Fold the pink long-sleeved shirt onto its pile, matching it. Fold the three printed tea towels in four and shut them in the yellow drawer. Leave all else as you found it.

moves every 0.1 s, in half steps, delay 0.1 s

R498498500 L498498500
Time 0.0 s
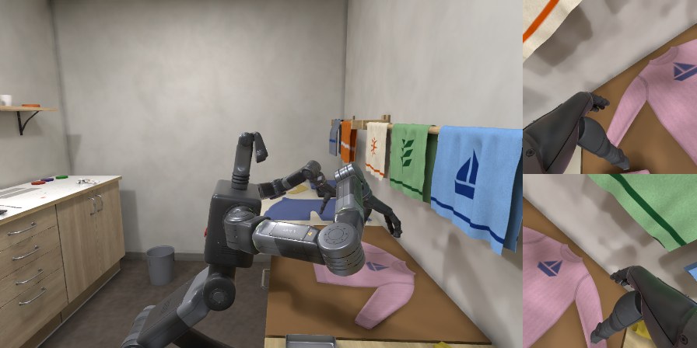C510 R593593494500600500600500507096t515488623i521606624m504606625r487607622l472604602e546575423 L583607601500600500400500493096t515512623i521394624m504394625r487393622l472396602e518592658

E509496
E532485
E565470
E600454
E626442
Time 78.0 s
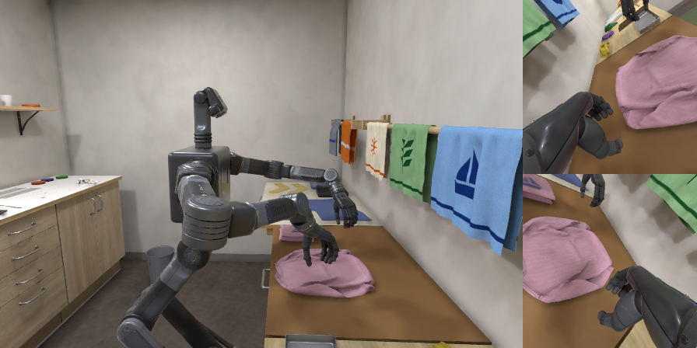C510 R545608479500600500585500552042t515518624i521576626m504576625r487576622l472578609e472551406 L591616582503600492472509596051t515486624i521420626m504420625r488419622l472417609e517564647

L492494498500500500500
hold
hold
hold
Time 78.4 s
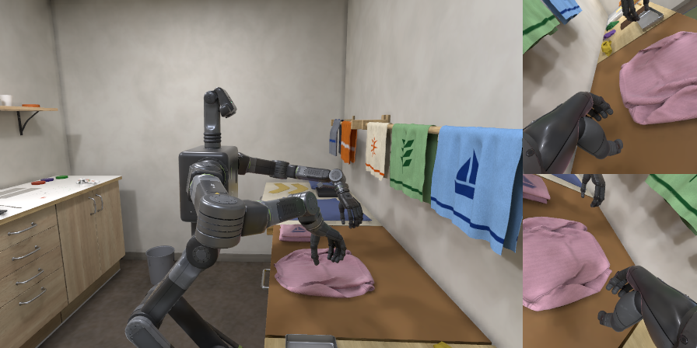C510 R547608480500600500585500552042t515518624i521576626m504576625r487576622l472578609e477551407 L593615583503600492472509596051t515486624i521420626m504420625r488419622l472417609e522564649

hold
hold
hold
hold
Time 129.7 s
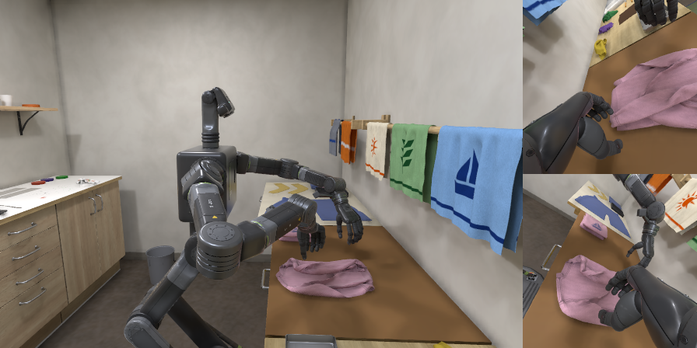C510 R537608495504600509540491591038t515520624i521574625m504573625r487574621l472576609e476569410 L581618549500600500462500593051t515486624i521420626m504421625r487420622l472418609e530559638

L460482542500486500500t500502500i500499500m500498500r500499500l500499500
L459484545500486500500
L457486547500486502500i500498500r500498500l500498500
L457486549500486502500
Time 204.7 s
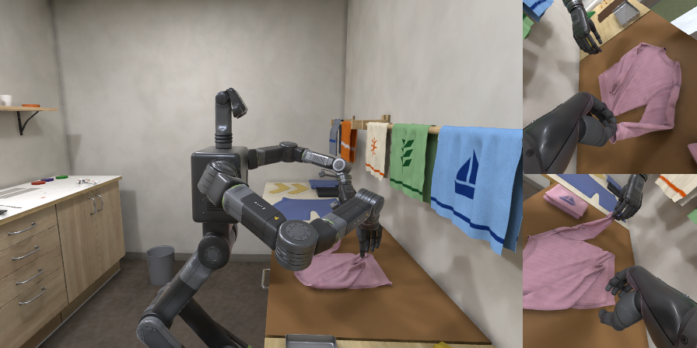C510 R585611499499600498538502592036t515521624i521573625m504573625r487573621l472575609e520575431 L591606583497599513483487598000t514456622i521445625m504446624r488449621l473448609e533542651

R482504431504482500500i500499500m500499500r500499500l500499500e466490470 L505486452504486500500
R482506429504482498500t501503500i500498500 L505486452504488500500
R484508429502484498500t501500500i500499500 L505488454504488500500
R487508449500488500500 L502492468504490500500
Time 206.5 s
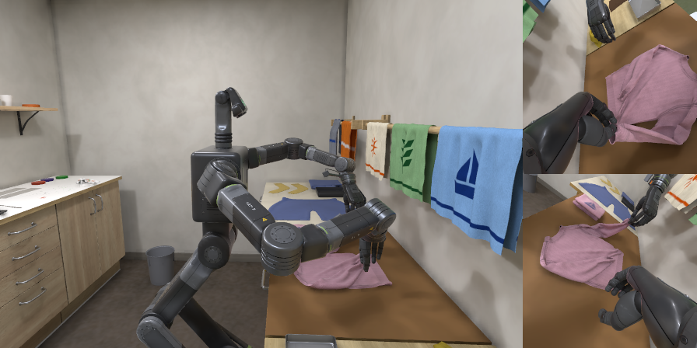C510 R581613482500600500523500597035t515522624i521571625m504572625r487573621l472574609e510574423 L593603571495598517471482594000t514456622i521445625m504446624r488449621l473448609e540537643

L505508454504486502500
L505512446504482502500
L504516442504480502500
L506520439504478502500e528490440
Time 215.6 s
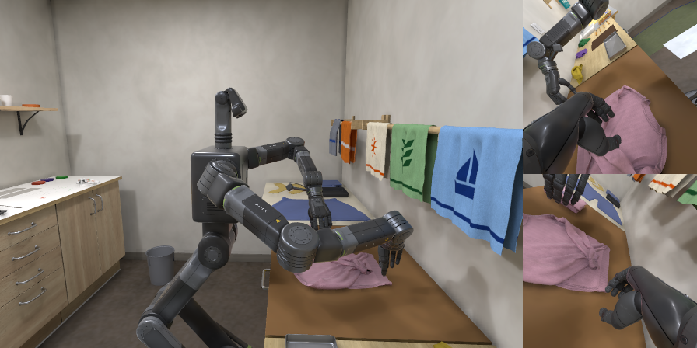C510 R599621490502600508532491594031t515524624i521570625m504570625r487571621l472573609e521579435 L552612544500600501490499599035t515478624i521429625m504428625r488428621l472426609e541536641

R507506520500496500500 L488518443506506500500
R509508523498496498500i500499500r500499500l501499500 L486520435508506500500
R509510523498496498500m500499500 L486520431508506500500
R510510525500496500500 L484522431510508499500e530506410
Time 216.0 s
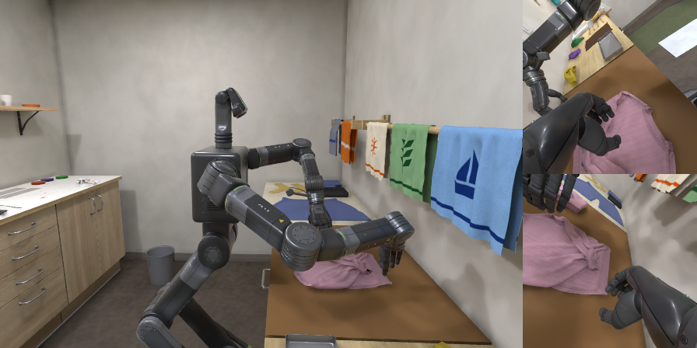C510 R601623493502600508529492595031t515524624i521569625m504570625r487570621l472572609e524579438 L550615532500600506494494600035t515478624i521429625m504428625r488428621l472426609e547538629

R510512525500496500500 L486524431510508499500e526508406
R510512525500496500500 L488524435510508499500t500499500e520510409
R509512523498496498500 L488526443510508499500e515516417
R509510521498496498500 L491524448510508499500e509514425
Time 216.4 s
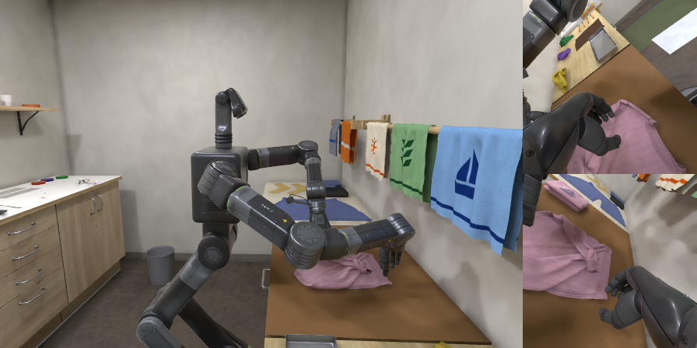C510 R603626498502600508527492596030t515524624i521569625m504569625r487570621l473572609e527580442 L548620520500599513499487599034t515478624i521429625m504428625r488428621l472426609e553539611

R507512522498496500500 L493524454e506518436
R507514522500496500500t500499500 L495522456504504500500e503516446
R505518520500494500500t500501500 L496524462
R505514518 L496522462
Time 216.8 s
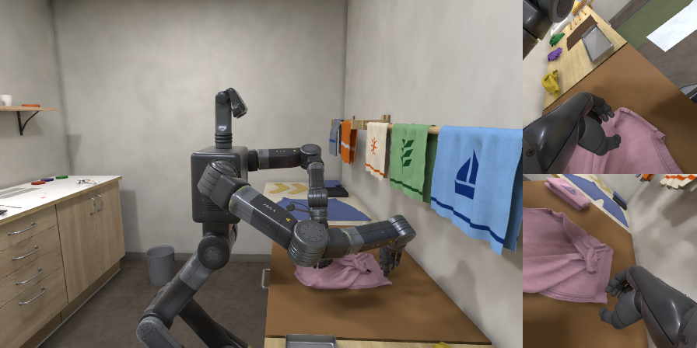C510 R605629502502600508523492597030t515524624i521569625m504569625r487570621l473572609e530581448 L547626509500598518503482598034t515477624i521429625m504428625r488428621l472426609e554543596

R505516514498496500500 L496524466
R505514514498496500500 L496524468
R503514512 L496522474
R501514510500496500500 L497522480
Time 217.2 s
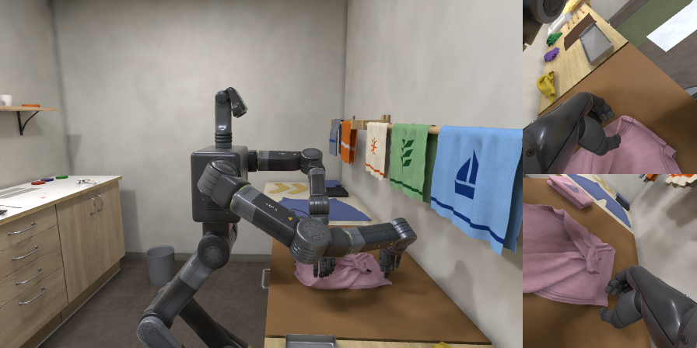C510 R606632504501600507521493597029t515525624i521569625m504569625r487570621l473572609e531581451 L546630504500598518503482598034t515477624i521429625m504428625r488428621l472426609e554546591

R500516508 L497520486
R502516508 L498520492
R500516508 L498520496
R500516508 L498520500
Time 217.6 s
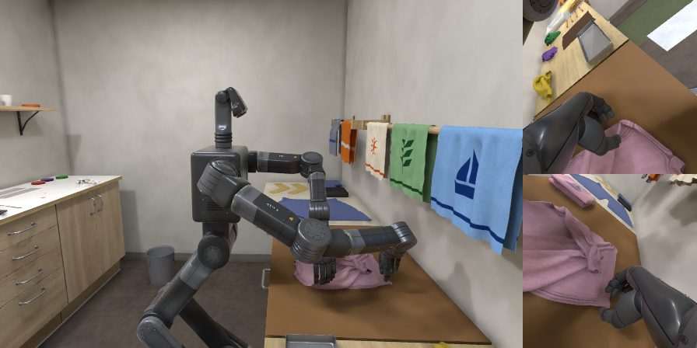C510 R607636505501600507520493598029t515525624i521569625m504569625r487570621l473572609e532582454 L546635501500598518503482598034t515477624i521429625m504428625r488428621l472426609e553550587

R500518506 L498520500
R500518506 L498520500
R500518506 L498518500e500508492
R500516504 L500516502
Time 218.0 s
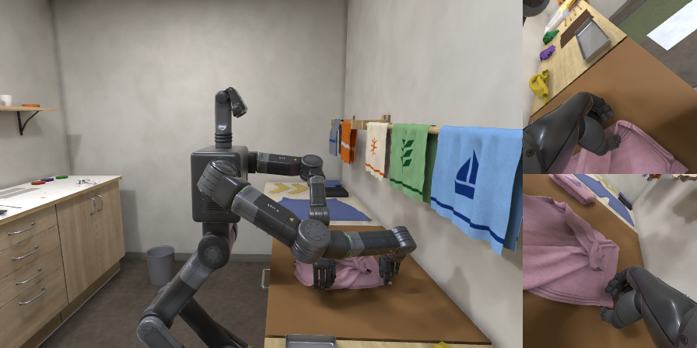C510 R607640506501600507520493598029t515525624i521569625m504569625r487570621l473572609e532584457 L546639500501598518503482598034t515477624i521429625m504428625r488428621l472426609e553553586

R498514502 L498514502
R498508502 L498510502
R498508504 L498508502
R498506504 L498506502e498518504
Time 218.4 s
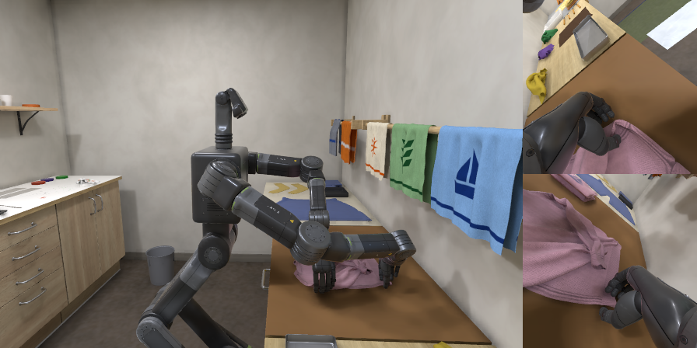C510 R607642506501600507520493598029t515525624i521569625m504569625r487570621l473572609e532585457 L546642500501598518503482598034t515477624i521429625m504428625r488428621l472426609e553554585

R498506502
hold
hold
Rt499502500i500498500m500498500r500498500l500497500 Lt500498500i500501501m500503500r500502500l500503500
Rt500502500m500499500r500494500l500494500 Lt500496499i500501500m500501500r500503500
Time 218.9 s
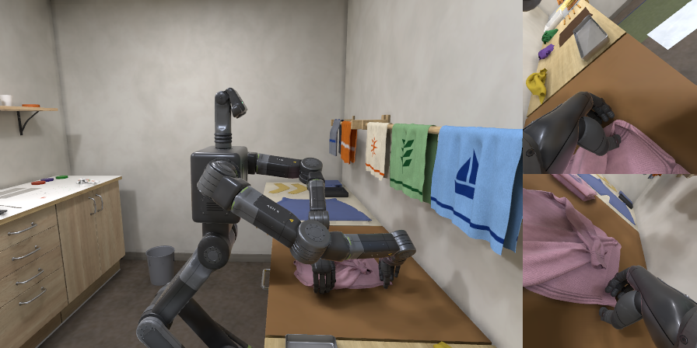C510 R608643506501600507520493598029t516525624i521569625m504569625r487570621l473572609e533585458 L546642500501598517502483598033t515477624i521429625m504429625r488428621l472426609e553556586

Rt500507499i500496499m500498499l500494500 Lt501491498i500503499m500502499r500506500l500506500
Rt500512497i500494498m500497499r500495500l500496500 Lt501487497i500506499m500503499r500505500l500505500
Rt500514497i500493498m500497499 Lt501488497i500506499
Rm500497499l500498500 Lm500503499r500502500
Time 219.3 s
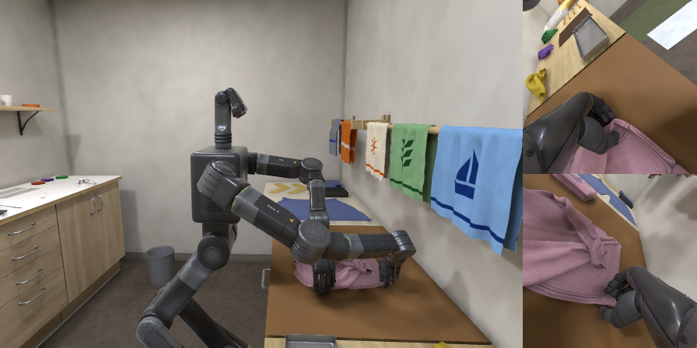C510 R608643506501600506520493598022t516529623i521565624m504567624r487564621l473566609e533585458 L546642500500598517503483598022t516469623i521433624m504431625r488433621l472432609e553557586

Ri500497500r500498500 Lt499510503i500495501m500499501r500496500l500496500
Rt500500501l500498500 Li500493502m500498501
Rt500497501i500500501m500499501r500498500l500498500 Li500493502
Rr500498500l500498500 Lt500502501i500497502m500501501r500501500l500501500
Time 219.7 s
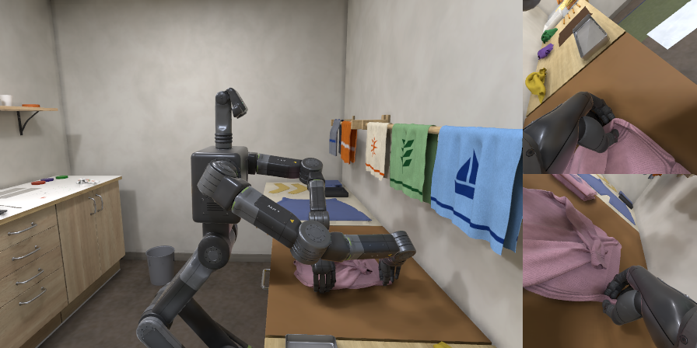C510 R608643506501600507520493598008t516539621i521560624m504564623r487561621l473564609e533585458 L546642501501598518502482598022t515471624i521435624m504433625r488432621l472430609e553556586

Rt500498501m500499501r500498500l500498500 Li500498501
Ri500499500m500499500r500498500l500498500 Lt500496500i500500501m500502500l500503500
Rt500505499i500497499m500497500 Lt500496499i500501500r500503500l500503500
Rt501507498i500495499m500496500r500498500l500498500 Lt501492498i500503499m500502499r500505500l500505500
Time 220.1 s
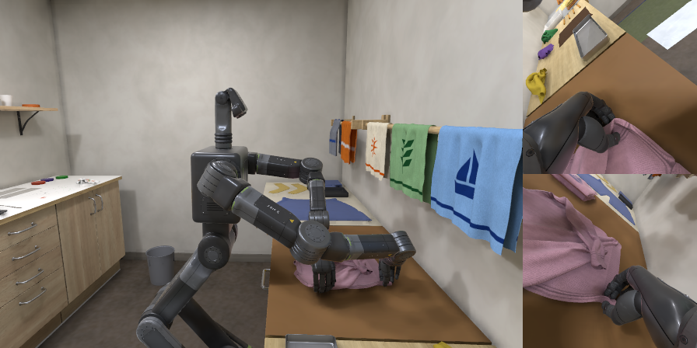C510 R608643506501600507520493598010t516537622i521560624m504563624r487559621l472561609e533585458 L546642501501598518503482598023t515473625i521435625m504433626r488432621l472431609e553556586

Rt501507498 Lt501488497i500506498m500503499
Rt500505499m500498500r500498500 Lt501487496i500507498m500504499r500505500l500505500
Ri500497499m500498500l500498500
Rt500504499i500496499m500498500r500498500 Lt500495498i500503499r500503500
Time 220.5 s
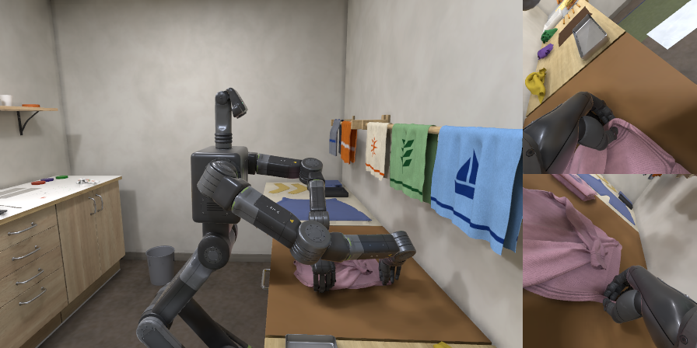C510 R608643506501600507520493598001t516542621i521557624m504559624r487557621l472559609e533585458 L546643501501598518503482598007t516461622i521440624m504436624r488438621l472436609e553557586

Rm500498500l500498500 Li500502500m500501500r500502500l501501500
Ri500495499m500498500r500498500 Lm500501500l501501500
Rt500505499l500499500 Lt500497500r500501500
Rm500498500 Li500503500m500502500r500501500l500501500
Rt500506498i499495498r500499500l500499500 Li500503499r500502500l500502500
Rm500497500r500498500l500498500 Lt500496499i500504499m500502500r500502500
Ri499494498 Lt500495499i500505499m500502500r500502500l500502500
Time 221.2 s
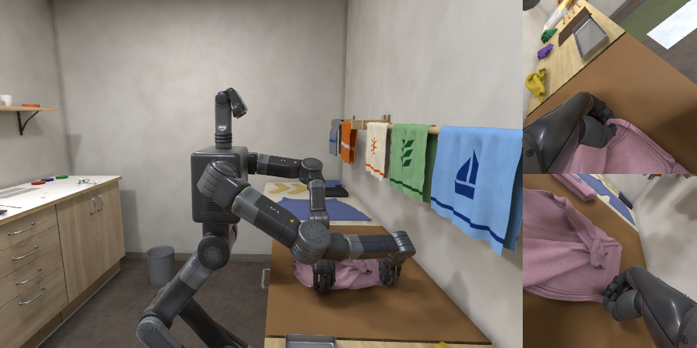C510 R608643506501600507520493598000t516543622i521557624m504557624r487554621l472556609e533585458 L546643501501598518503482598001t516457621i521442624m504440624r488442622l473440609e553556586

Lr500502500
Lt501495498i499506498m500502499l500502500
Rt501506498i500493498m500498499 Lt501494498m500502499r500502500l500502500
Li499506498l500502500
Rt501507498 Lm500502500
Rl500499500
Lt501494498i500507498r500501500
Rr500499500 Lt501493498
R496500502498500498500 L498496502l500501500
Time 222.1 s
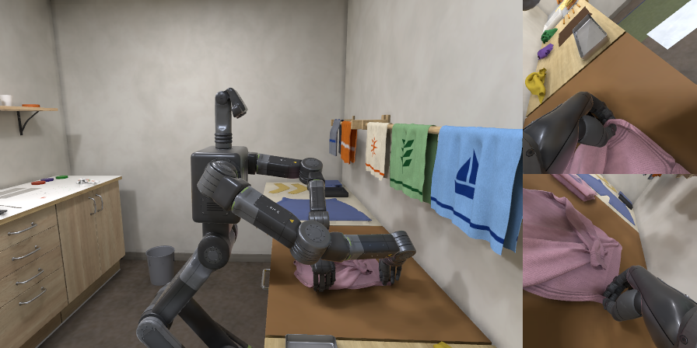C510 R608643506501600507520493598000t516543622i521556625m504556624r487552621l472554609e533585458 L546642501501598518503482598000t515457622i521442625m504443624r488446622l473444609e553557586

R496496502 L498492502498500500500i500507498m500502500r500501500
R496492502496502498500 L498486504496500500500i500508497
R498486504496502498500 L498482504492500500500t501492497r500501500l500501500
R498480506494502496500m500498500 L498478508492500500500m500502499r500501500
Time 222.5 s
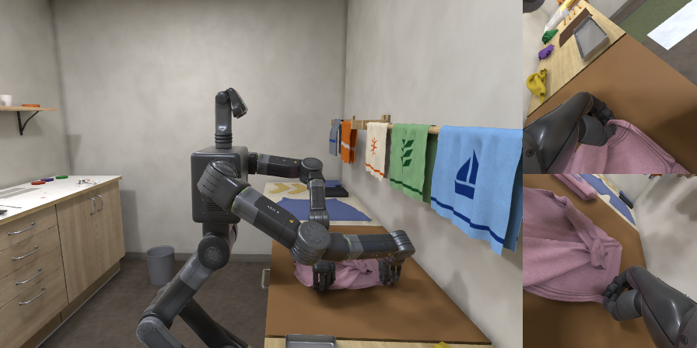C510 R607643506502600506520493598000t516543622i521556625m504555624r487552621l472554609e532585457 L546642500500599517503483599000t516456622i521442625m504444625r488447622l472445609e553556587

R498476506494504494500 L497474510490500501500
R499474508492504493500t500508497 L497470512490500501500
R499474510492504493500i500492498m500498499l500499500 L497470514488500501500
R501476512492504495500 L497472516488500501500
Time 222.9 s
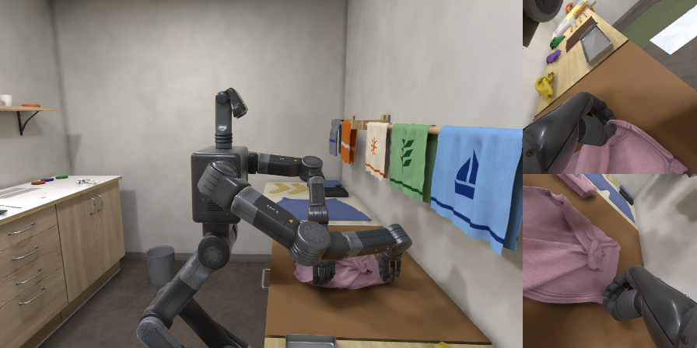C510 R608639507506600502522497597000t516543622i521556625m504555625r487552621l472554609e531584454 L546637502500599511503489599000t516456622i522442625m504444624r488447622l472445609e554555592

R501476514492504495500r500499500 L497474520486500501500
R501476518490504495500m500498499 L497474524484500501500
R501476524488504495500e510480501 L496472532482500501500
R502480528488504495500e515478509 L496472538480500499500
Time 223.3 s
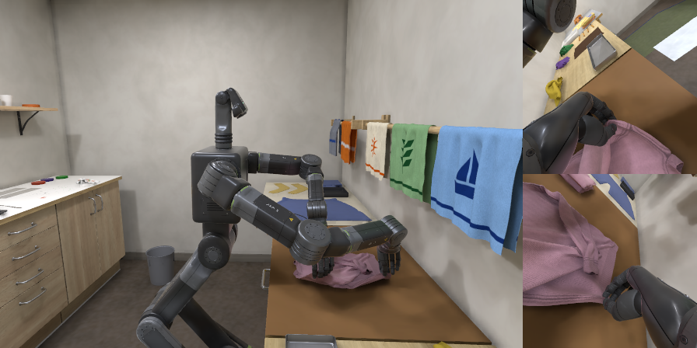C510 R608635509509599496524502597000t516543622i522555625m504555624r487551621l472553609e532582453 L546632505500600502503498600000t516456622i522442625m504444624r488447622l472445609e554554600

R504480532488504495500 L497474544480500499500
R502484534488504495500 L497480546480500501500
R502488532488504495500 L497486544480500501500
R502492532488504497500i499493497 L497494542480500501500
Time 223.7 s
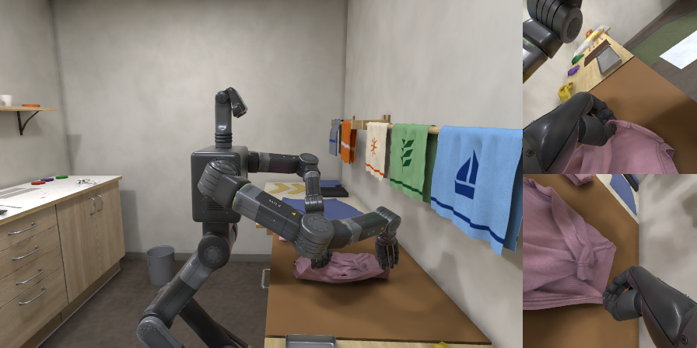C510 R609632514512598487527509596000t515543622i522555625m504555624r487551621l472553609e534579455 L546628512500599489503511599000t516456622i522442625m504444624r488447622l472445609e552554614

R502498532488504499500 L496500540482500501500e482508559
R504504530488506499500 L498510540482500501500e481506553
R504510530488506499500 L498514540482500501500e483502545
R504512530490506501500t501508497 L498518538482500501500e486496535
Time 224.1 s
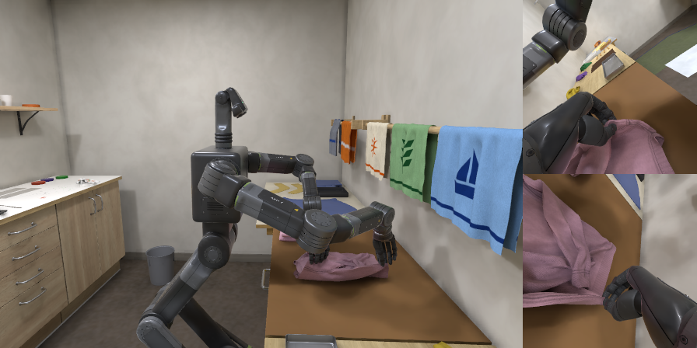C510 R610632520513597479530516594000t515543622i521555625m504555624r487551621l472553609e537577460 L545627519499597476502524597000t516456622i522442625m504444624r488447622l472445609e548556626

R502512530490504501500 L498520536482500501500e495476518
R502512526490504499500 L500520532482500501500e502466502
R499512520490504499500 L500522526486500499500e506470494
R499514516 L495520518490502501500
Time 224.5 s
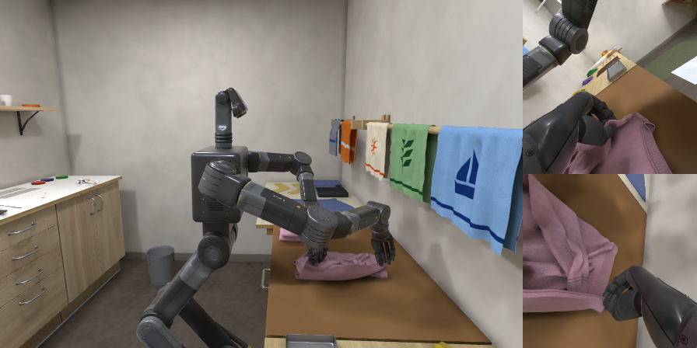C510 R611634525512595472533523591000t515543622i521555625m504555624r487551621l472553609e539577467 L546631526499593465502535593000t516456622i522442625m504444624r488447622l472445609e547554631

R499514512496502502500 L499520514492500500500
R498514508496500502500 L499516510494500500500
R498510506 L498514508496500500500
R498506506498500500500 L498508504
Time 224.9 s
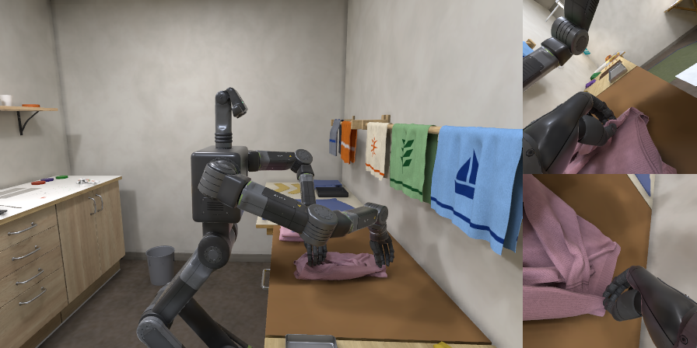C510 R611637527511594468535527590000t515543622i521555625m504555624r487551621l472553609e540577472 L546635529499591459502541591000t516456622i522442625m504444624r488448622l472445609e547552630

L498504502
hold
hold
hold
hold
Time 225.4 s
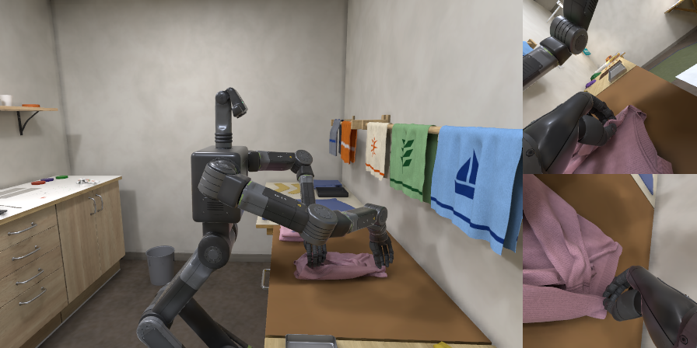C510 R611638528511594467534527590000t515543622i521555625m504555624r487551621l472553609e540577473 L546636529498591458502542591000t516456622i522442625m504444624r488448622l472445609e547552630

L498498498
L498500496
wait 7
R498500498 L496500500
R498502498 L496504502498500498500
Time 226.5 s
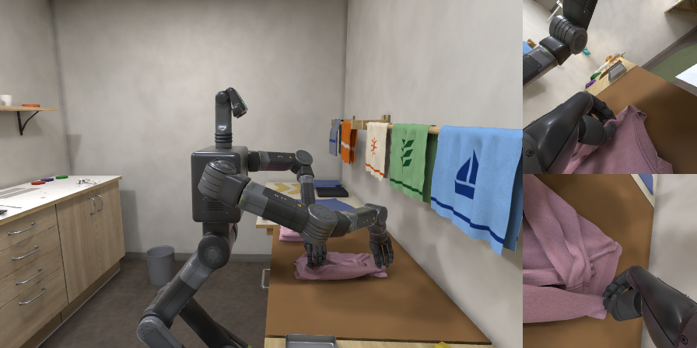C510 R611638528511594467535527590000t515543622i521555625m504555624r487551621l472553609e540577473 L546637529499591458502542591000t516456622i522442625m504444624r488448622l472445609e547553629

R498504496 L498506504
R498506496 L498508504
R500506496 L498506504
R500506498 L498506502
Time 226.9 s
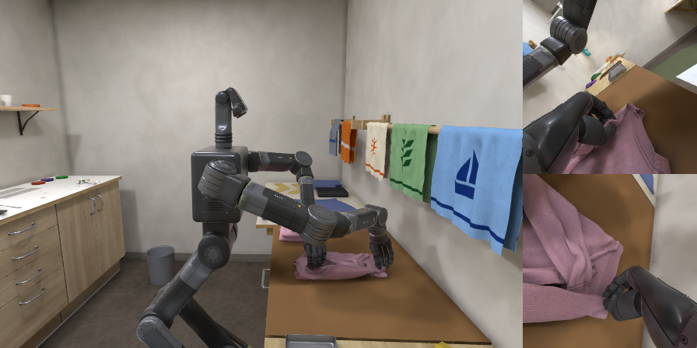C510 R611640528511594467534527590000t515543622i521555625m504555624r487551621l472553609e540578473 L546638530499590457503543590000t516456622i522442625m504444624r488448622l472445609e547554630

L500504502
L498502500
R498498498
hold
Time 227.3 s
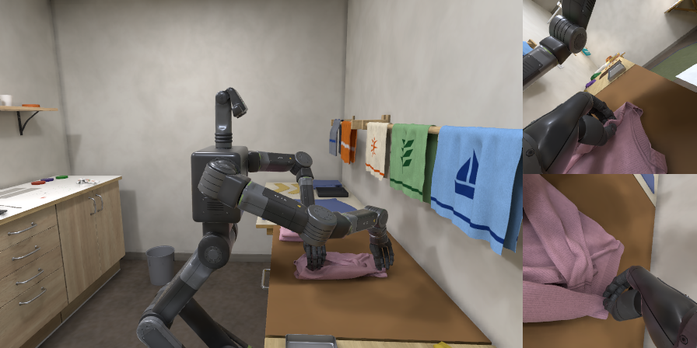C510 R611640528511594467534527590000t515543622i521555625m504555624r487551621l472553609e540578473 L546639530499590457503543590000t516456622i522442625m504444624r488448622l472445609e547554630

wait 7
Rt501507498i499494498 Lt500494498i499508498
Rt500501500i499497499m501500500r500503500l500503501 Lt500501500i499505499m500499500r500497500l500497500
R498496500t500493502i500503500m500504501r500508500l500508501 L498496500t499508502i499500500m500497501r500493500l500494500
Ri500502500m500502501r500506500l500506500 Lm500498501r500495500l500495500
R498496502t500488502i500507500m500507501r500509500l500507500 L500496502t500512502i500494500m500495501r500493500l500493500
